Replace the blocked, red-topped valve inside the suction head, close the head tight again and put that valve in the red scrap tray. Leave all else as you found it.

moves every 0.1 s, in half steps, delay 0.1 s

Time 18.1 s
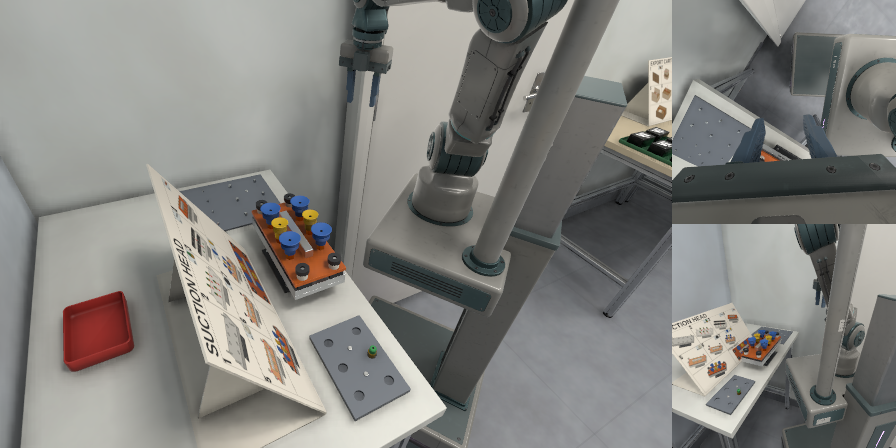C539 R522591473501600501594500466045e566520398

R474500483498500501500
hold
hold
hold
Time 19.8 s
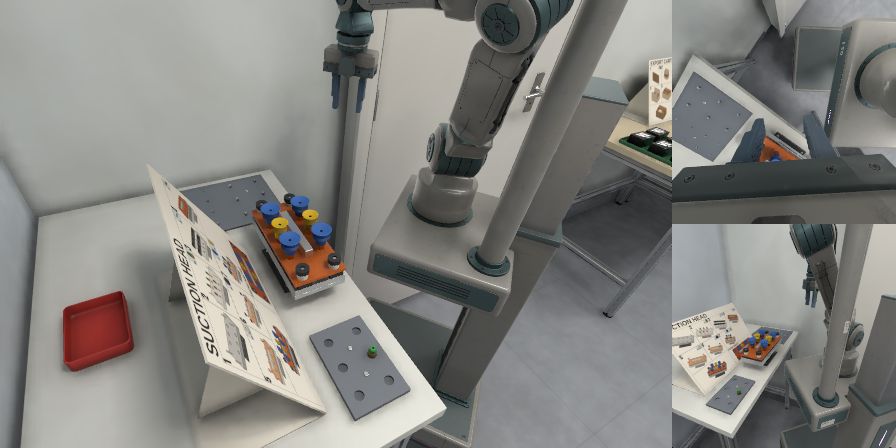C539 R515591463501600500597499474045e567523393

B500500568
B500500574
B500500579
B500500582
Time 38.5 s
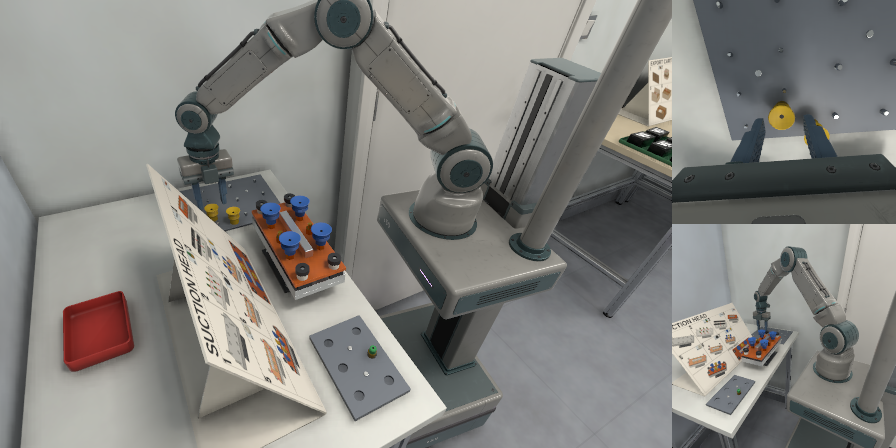C539 R437643439499600500588501548045e509537436

R588424488
R603438486501506497500
R611450484501518497500
R617464483499534498500
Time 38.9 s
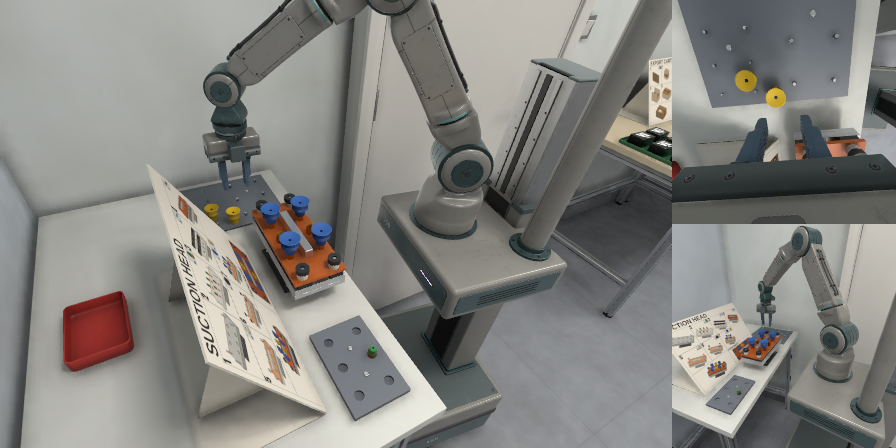C539 R456628436499600501589500546038e527522434

R620478483499550498500
R609494485499562498500
R585510487499564498500
R556516493499550498500
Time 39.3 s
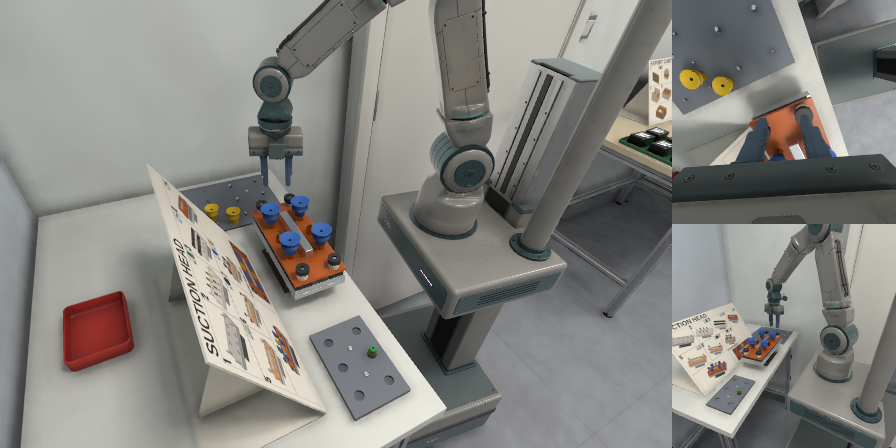C539 R479625433499600500599501510038e547512432

R524510498500526500500
R504502500
hold
hold
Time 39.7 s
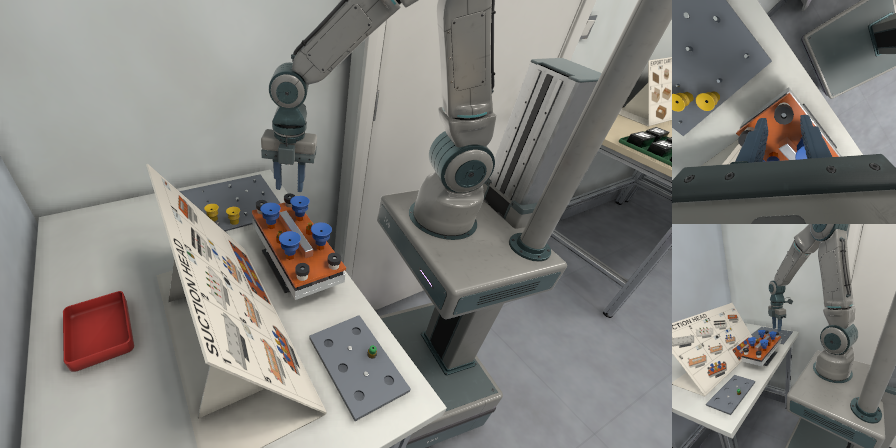C539 R484626432499600500600501493038e552511431

R500510500499534498500
R500518500499570498500
R499522498502584499500
R500522500502584499500
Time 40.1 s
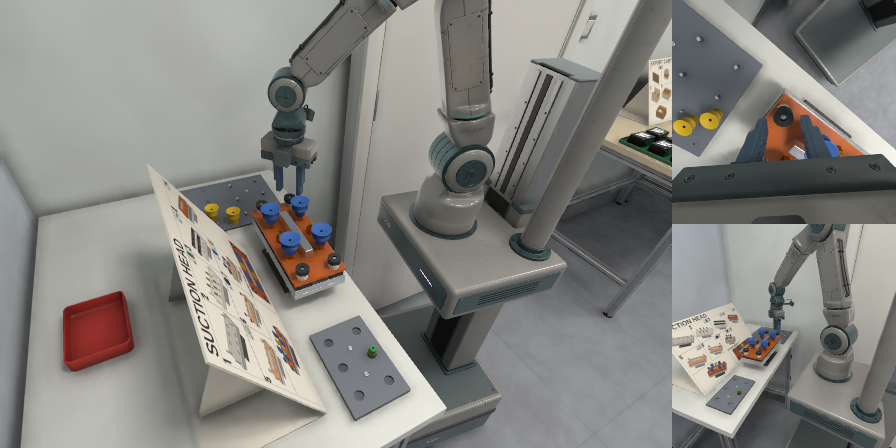C539 R484629432500600500592500462038e550511431

R500526500500584500500
R500526500500580500500e482506497
R500518500500552500500
R500506500500520500462
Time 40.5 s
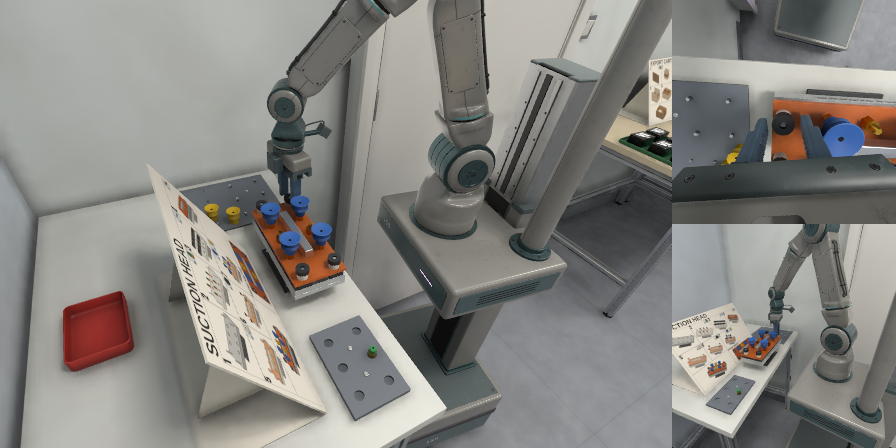C539 R484634432500600500556500417038e546513429

hold
hold
hold
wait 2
R502500499500450500500
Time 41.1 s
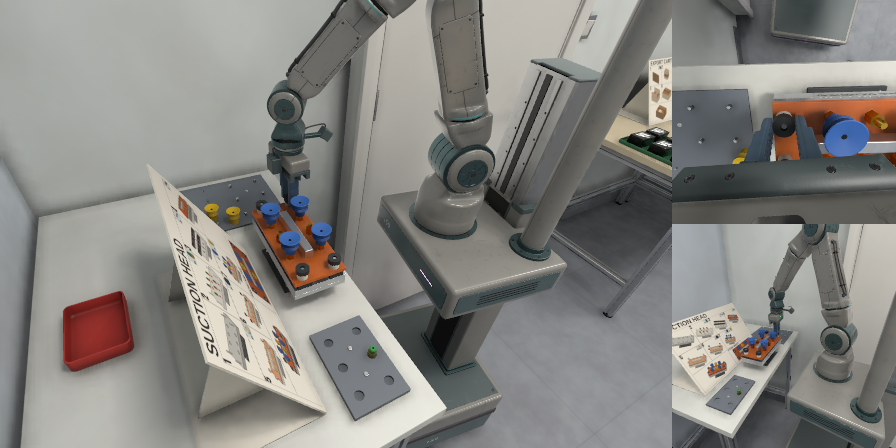C539 R484634432500600500553500415026e545513429

R502500499500402500500
R502500499500380500500
R500500500500378500500
R500500500498380501500
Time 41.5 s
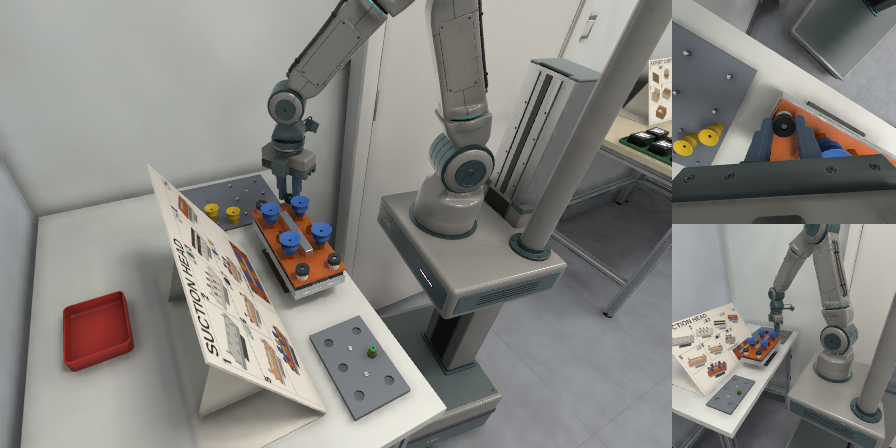C539 R484634432500600501594500467026e545513430

R500500500498380501500
R500500500500380500500
R500500500500380500500
R500500500500380500500
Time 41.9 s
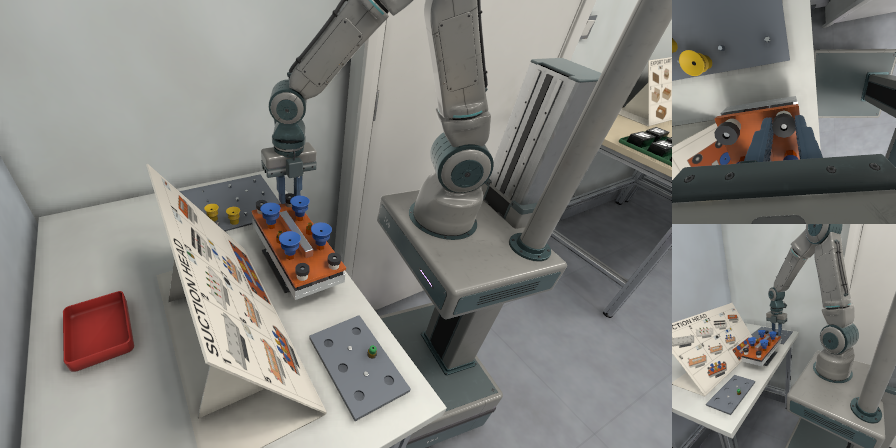C539 R484634432500600500586500551026e546513433

R500500500500382500500
R500500500500380500500
R500500500500380500500
R498500501500380500500
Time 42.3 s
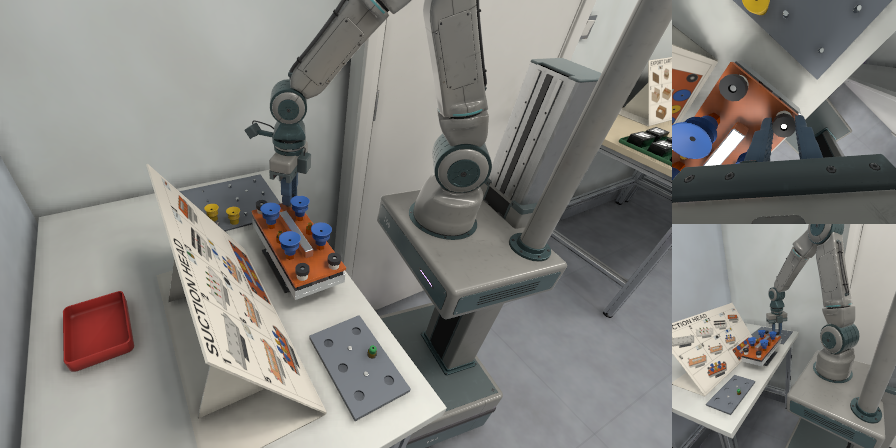C539 R484634432500600501516500599026e546513436

R498500501500380500500
R498500501500380500500
R498500501500380500500e498502524
R498500501500380500500
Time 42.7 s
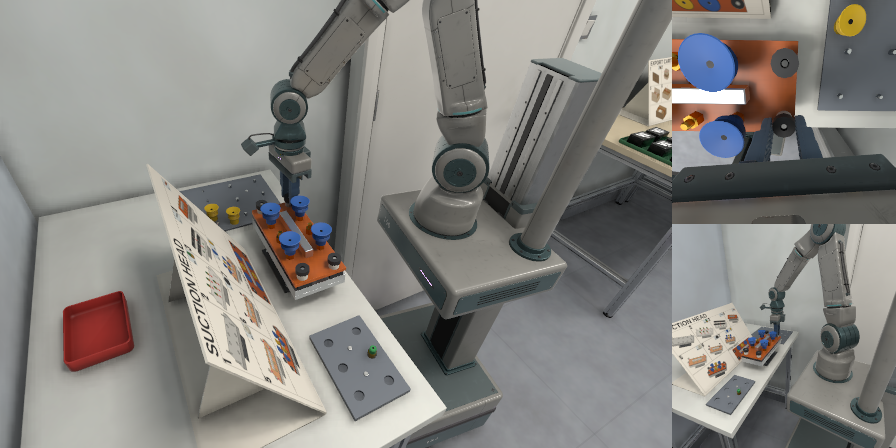C539 R484634432499600501435499576026e546513439

R498500501500382500500
R498500501500382500500
R498500501500380500500
R500500500500380500500
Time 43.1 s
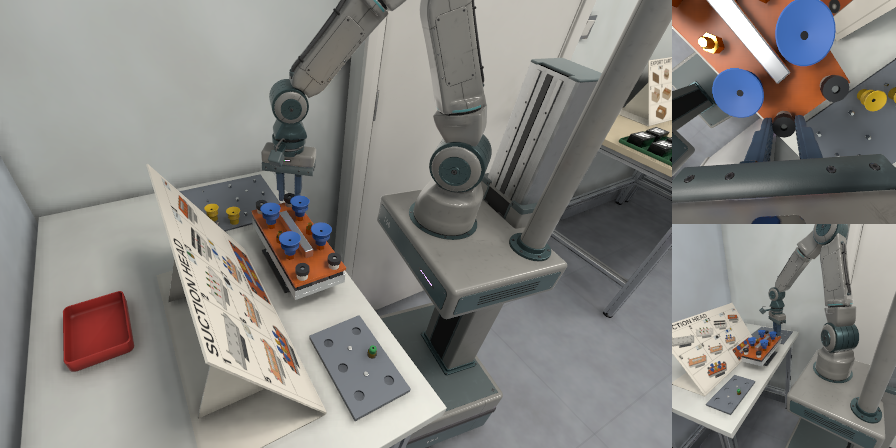C539 R484634433499600500400499499026e545514444

R500500500500380500500
R500500500500380500500
R500500500500396500500
R499500498500478500500
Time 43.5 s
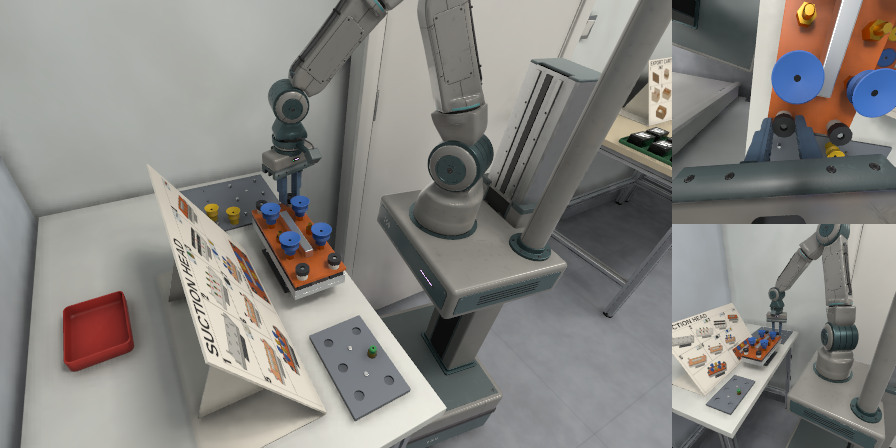C539 R484634433499600500436500423026e545514449

R500500500500566500510
R500500500502610499500
R502500499502618499500
R502500499500620500500
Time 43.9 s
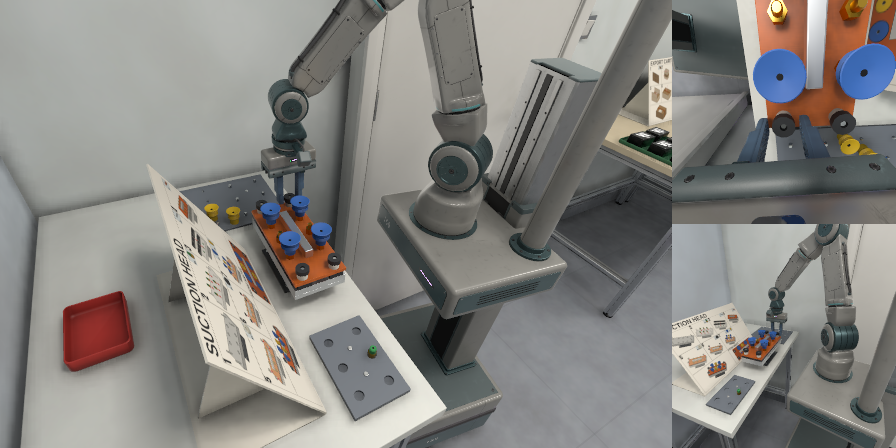C539 R484634433500600501409500458036e545514447

R500500500500620500500
R498500501500620500500e502498487
R500500500500620500500
R500500500500620500500
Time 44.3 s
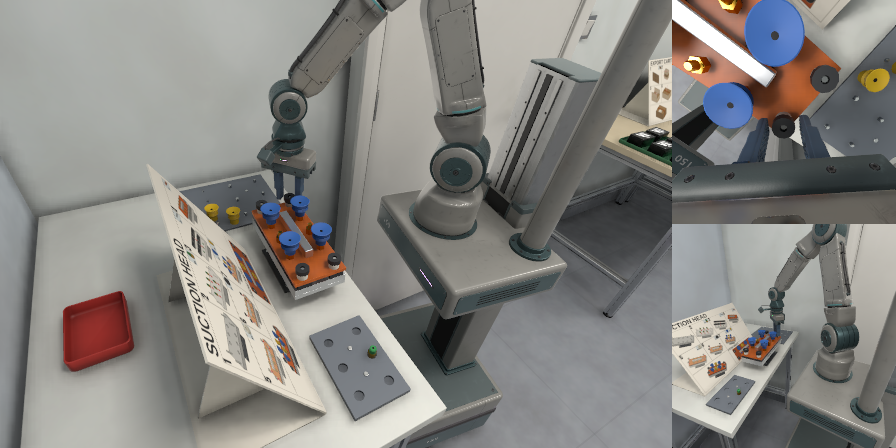C539 R484634432500600500410500543036e545514442

R500500500500620500500
R500500500500620500500
R500500500500618500500
R500500500500618500500
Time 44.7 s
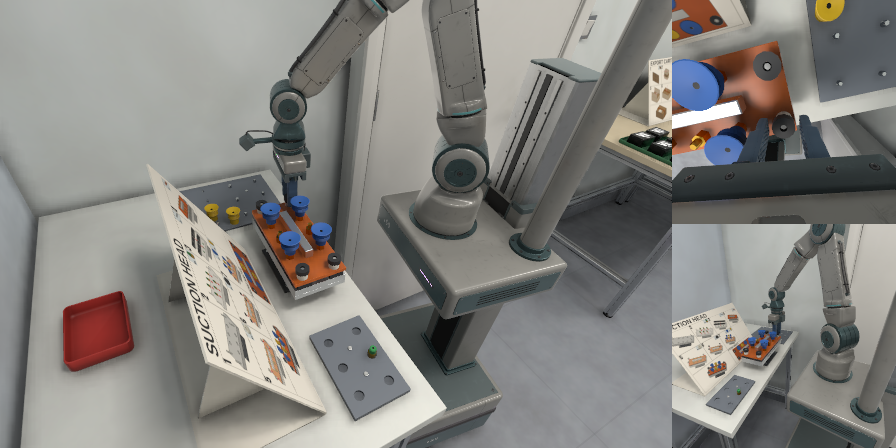C539 R484634432500600500475500597036e546513439

R500500500500620500500
R502498499500620500500
R502498499500620500500
R500500500500620500500
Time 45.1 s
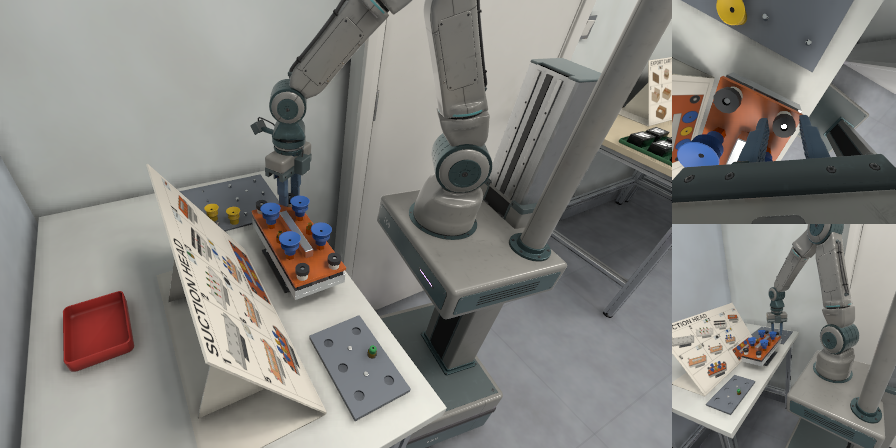C539 R484634432500600500558500581036e546513435

R500502500500620500500
R500500500500618500500
R500500500500618500500e499500494
R500500500500620500500
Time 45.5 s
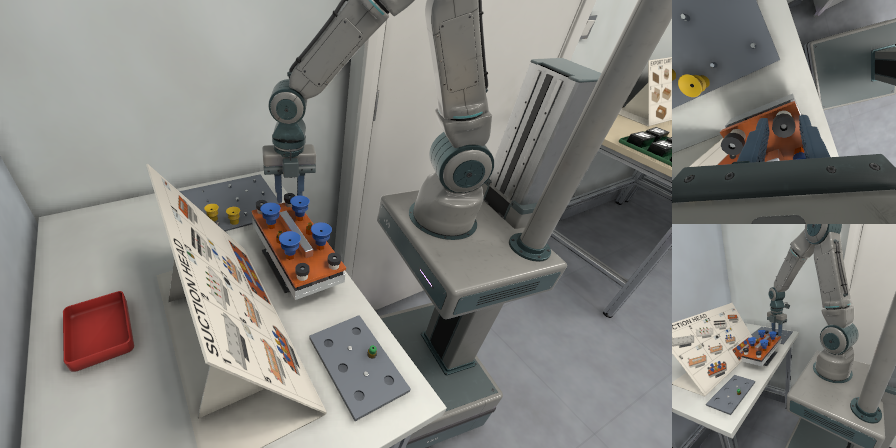C539 R484634432500600500600500508036e546513432

R500500500500620500500
R500500500500620500500
R500500500500604500464
R500500500500522500500
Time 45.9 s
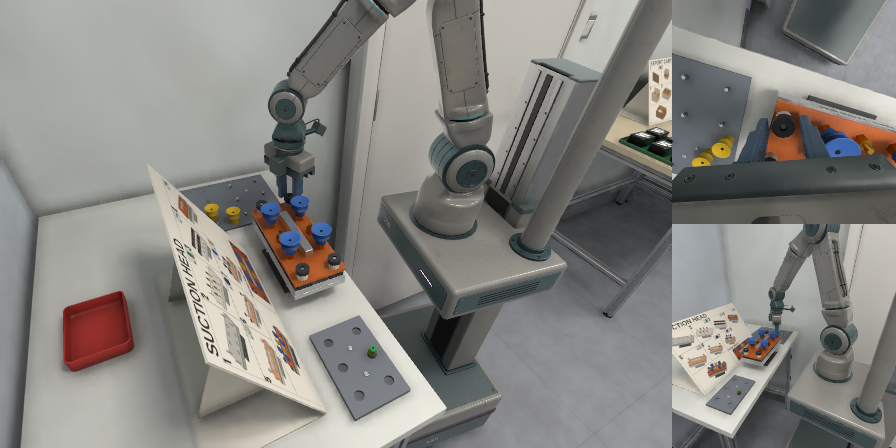C539 R484634432500600500571500429036e546513430

R500500500500434500500
R500498500500388500500
R500498500500380500500
R500498500500380500500
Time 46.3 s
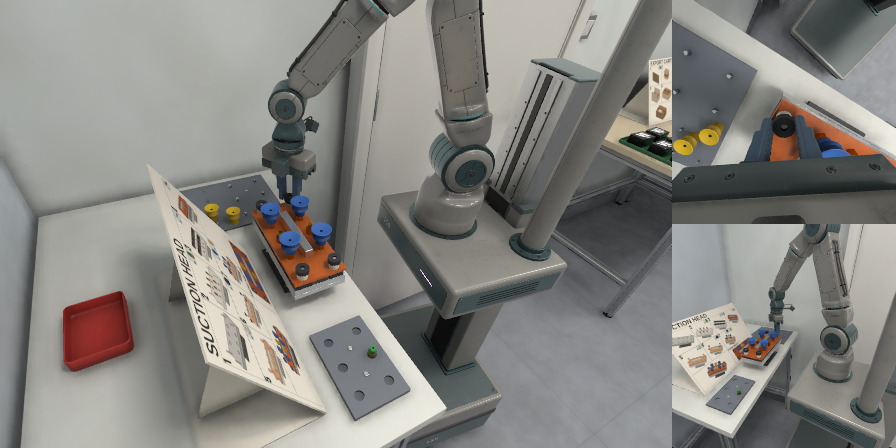C539 R484634432500600500594500467026e546513430

R500498500500380500500
R500498500500380500500
R500498500500380500500
R500500500500380500500
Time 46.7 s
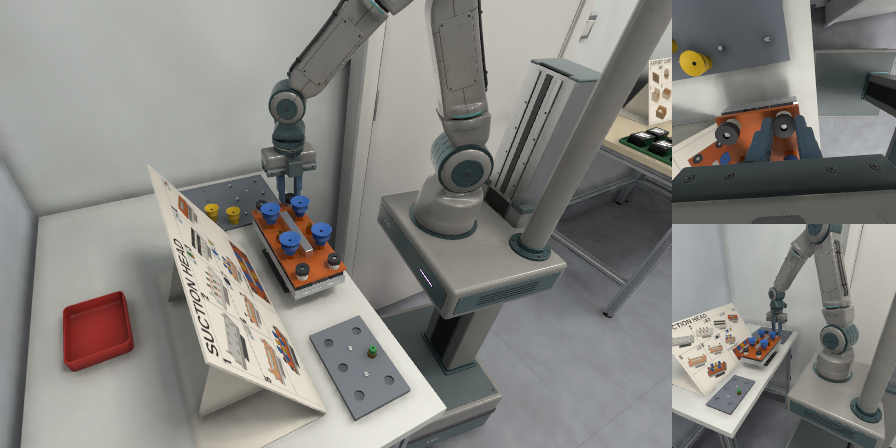C539 R484634432500600500586500551026e546513433

R500500500500380500500
R500500500500380500500
R500500500500380500500
R500500500500380500500e500502523
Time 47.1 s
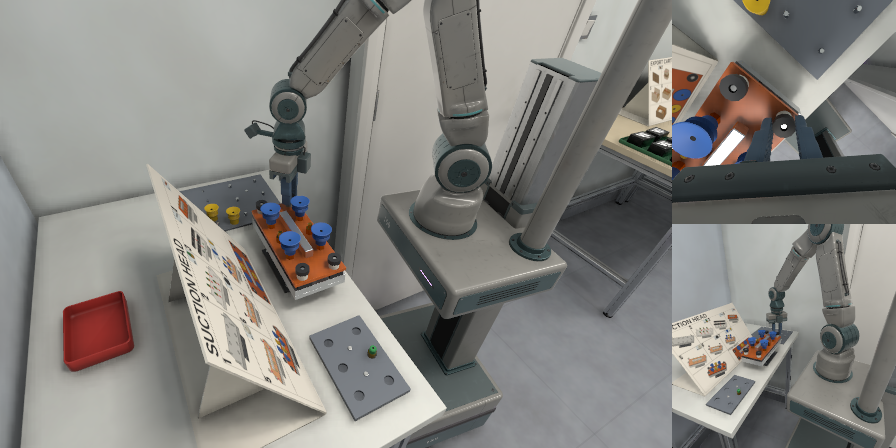C539 R484634432500600500516500599026e546513436

R500500500500380500500
R500500500500382500500
R500500500500382500500
R499500498500380500500
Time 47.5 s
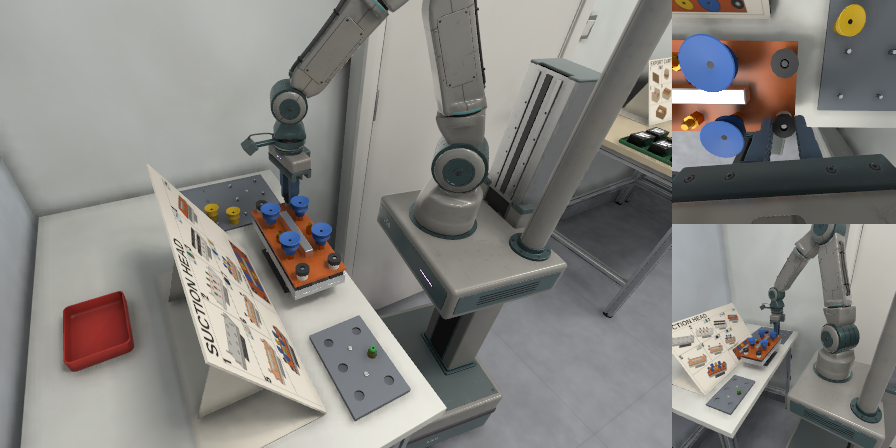C539 R484634432499600501435499576026e546513440

R499500498500380500500
R499500498500380500500
R499500498500380500500
R499500498499380498500
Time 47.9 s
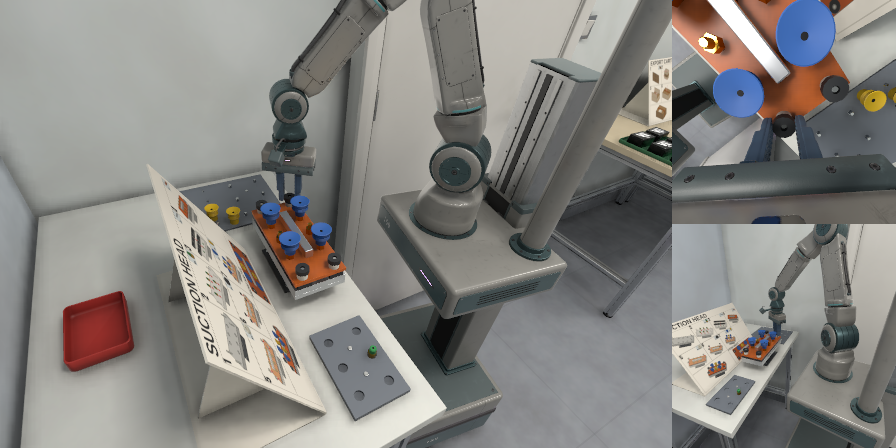C539 R484634433499600501400499499026e546514444

R499500498500380500500
R499500498500380500500
R499500498500388500500
R499500498500430500500
